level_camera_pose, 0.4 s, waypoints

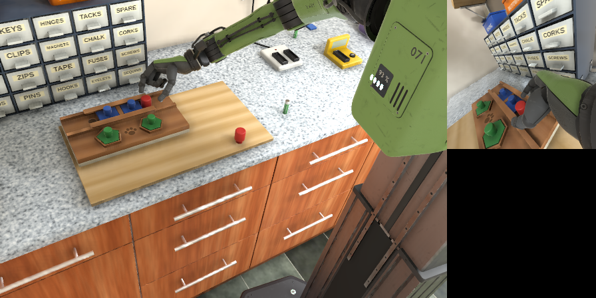R -148 729 922, -40 57 -72, -88 -1 48, 33, tips 14 13 124, 15 78 125, 6 44 74, -10 41 66. Base. Camera 1722, 6 71 70, 100 -8 0
R463682480460557428412499548033t500500500i500500500m500500500r500500500 B500500500

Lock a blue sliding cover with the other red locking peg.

R495680467498560420400500502027t500505500i500498500
